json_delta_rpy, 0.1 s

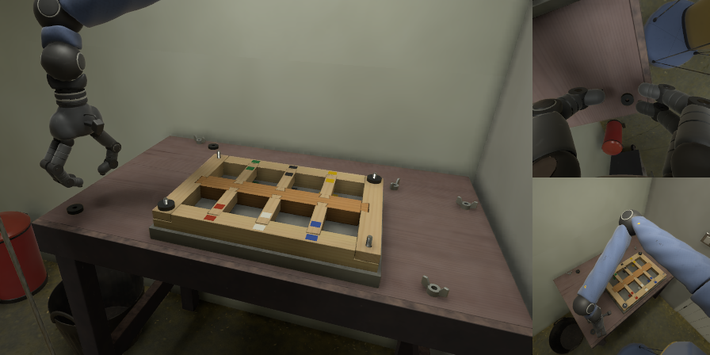R 495 -39 104, 0 -1 -100, -88 48 -1, 48, tips 0 -36 159, 15 34 161, -15 34 160. Base. Camera -218 -532 499, 89 10 -45, 12 -99 3

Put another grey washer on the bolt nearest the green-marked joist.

{"arm": {"position": {"x": 3.1, "y": 14.3, "z": -9.5}, "rotation": {"roll": 0.0, "pitch": 0.0, "yaw": -2.5}}}
